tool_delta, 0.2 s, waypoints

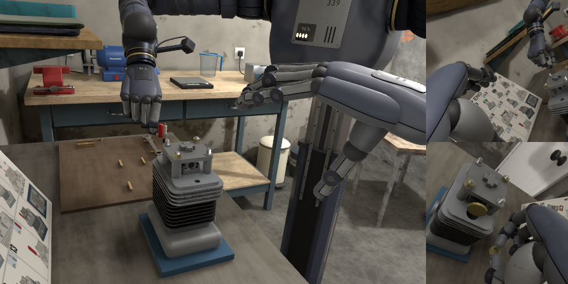R -111 235 624, 0 100 0, 25 0 -97, 2, tips 17 34 106, 19 58 108, 6 44 65, -10 41 58, -22 41 52. L 90 120 320, -51 76 40, 60 65 -47, 96, tips 15 12 123, 21 -106 124, 4 -107 125, -13 -107 121, -28 -103 103. Base. Camera 1286, 3 36 93, 100 -7 0

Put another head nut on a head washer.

R507530476500500500498t500502498i501496498m500500500r500500500l500500500 L500500500t500499501i500500500m500501500l500498500 B500500500
